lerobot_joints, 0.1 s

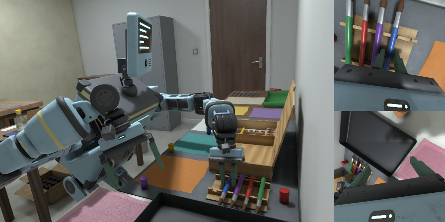R joints 150 81 -83 124 -83 99 -87, 435 -390 201, 33 0 -94, -72 -65 -25, 110. L joints 127 0 -92 64 -85 73 -28, 597 -96 32, 8 -25 -96, -100 2 -9, 26. Torso joints 274. Base. Camera 759 -816 495, -45 86 -25, 89 44 -9
{"right_j1.pos": 150.0, "right_j2.pos": 81.1, "right_j3.pos": -83.4, "right_j4.pos": 123.9, "right_j5.pos": -82.5, "right_j6.pos": 99.4, "right_j7.pos": -87.2, "right_grip.pos": 100, "left_j1.pos": 127.0, "left_j2.pos": -0.2, "left_j3.pos": -92.5, "left_j4.pos": 64.0, "left_j5.pos": -85.1, "left_j6.pos": 73.1, "left_j7.pos": -28.1, "left_grip.pos": 24, "t1.pos": 274.1, "forward.pos": 0.0, "left.pos": 0.0, "turn_left.pos": 0.0}

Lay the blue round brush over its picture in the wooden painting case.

{"right_j1.pos": 150.0, "right_j2.pos": 81.1, "right_j3.pos": -83.4, "right_j4.pos": 123.9, "right_j5.pos": -82.5, "right_j6.pos": 99.4, "right_j7.pos": -87.2, "right_grip.pos": 100, "left_j1.pos": 127.1, "left_j2.pos": -0.2, "left_j3.pos": -92.5, "left_j4.pos": 64.0, "left_j5.pos": -85.1, "left_j6.pos": 73.2, "left_j7.pos": -28.1, "left_grip.pos": 18, "t1.pos": 274.1, "forward.pos": 0.1, "left.pos": -0.1, "turn_left.pos": 0.0}
